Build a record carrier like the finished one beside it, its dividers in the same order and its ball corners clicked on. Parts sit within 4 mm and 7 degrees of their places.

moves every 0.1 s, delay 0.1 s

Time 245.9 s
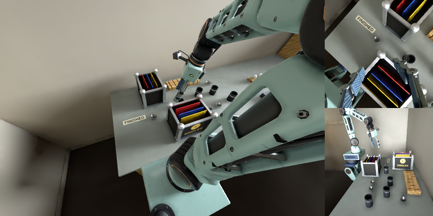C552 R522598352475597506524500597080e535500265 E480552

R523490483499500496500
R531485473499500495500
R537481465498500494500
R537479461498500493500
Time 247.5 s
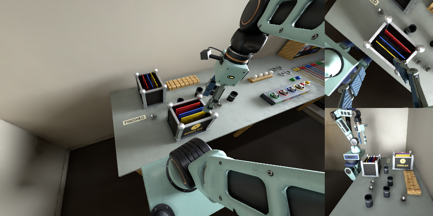C552 R546584328490599503524500597080e546508238 E480552

hold
hold
hold
hold
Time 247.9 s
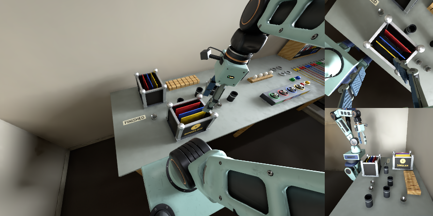C552 R546584328490599503524500597080e546508238 E480552

done
